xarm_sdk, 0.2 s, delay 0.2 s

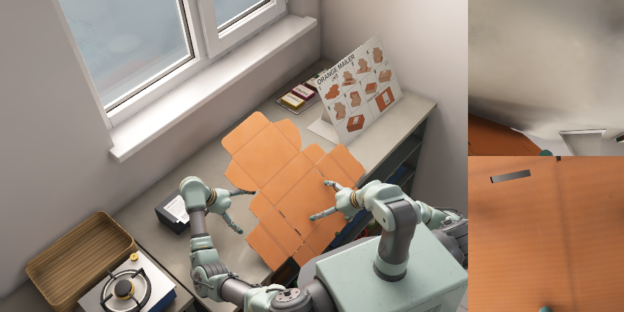R 488 -124 26, 61 29 -74, -79 32 -52, 142, tips 0 -82 147, 72 41 146, -71 41 147. L 602 179 52, 10 -56 -82, 79 54 -27, 142, tips 0 82 147, 71 -41 147, -71 -41 147. Base. Camera -380 391 1291, 70 -17 -70, -35 -93 -13
right.set_servo_cartesian([488.1, -123.6, 26.0, -144.7, 25.0, -95.3])
right.set_gripper_position(850)
right.move_thumb(0.0, -82.2, 146.8)
right.move_index(71.8, 41.5, 146.3)
right.move_middle(-70.9, 41.3, 146.5)
left.set_servo_cartesian([602.0, 178.9, 51.7, -161.7, 29.8, 133.7])
left.set_gripper_position(850)
left.move_thumb(0.0, 81.6, 147.0)
left.move_index(70.6, -40.6, 147.0)
left.move_middle(-70.6, -41.0, 146.9)
base.move(0.0, 0.0, 0.0)

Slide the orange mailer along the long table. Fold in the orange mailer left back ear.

right.set_servo_cartesian([488.8, -122.5, 22.9, -152.6, 20.4, -97.7])
right.move_thumb(0.0, -81.5, 146.8)
right.move_index(67.8, 39.5, 148.4)
right.move_middle(-70.5, 41.3, 146.4)
left.set_servo_cartesian([612.2, 154.5, 51.2, -159.9, 32.0, 135.0])
left.move_thumb(0.0, 81.5, 147.0)
left.move_index(70.6, -40.8, 147.0)
left.move_middle(-70.2, -40.8, 147.3)
base.move(-0.1, -0.1, 0.0)
